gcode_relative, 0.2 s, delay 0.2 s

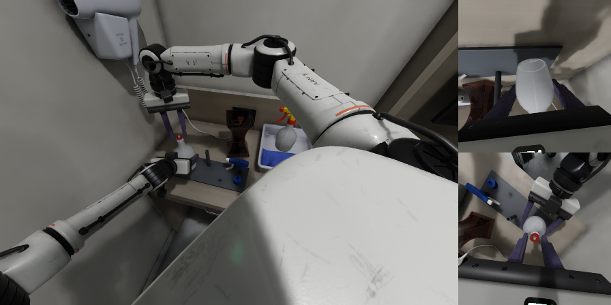R 576 -265 189, 0 0 -100, 54 84 0, 35. L 576 -267 68, 51 -66 -56, 79 61 0, 89. Base. Head -47 46. Camera 124 -59 566, 47 -51 -72, -74 -68 0

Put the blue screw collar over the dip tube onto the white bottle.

T1 G91 G1 X0.0 Y0.0 Z0.0 A0.0 B0.0 C0.0 S43.6
T2 G91 G1 X0.0 Y0.0 Z0.0 A0.0 B0.0 C0.0 S79.7
